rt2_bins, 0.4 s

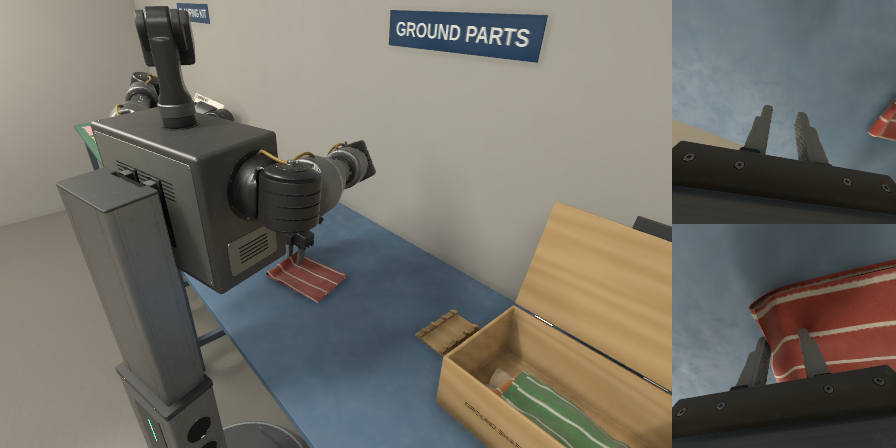R 428 106 27, -6 13 -99, 0 -99 -13, 34. L 400 379 161, 0 1 -100, 0 -100 -1, 29. Base. Camera -370 -711 803, 68 54 -49, 62 -79 -1

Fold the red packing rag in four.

0 113 128 128 127 119 127 175 128 128 128 128 128 128 189 128 128 128
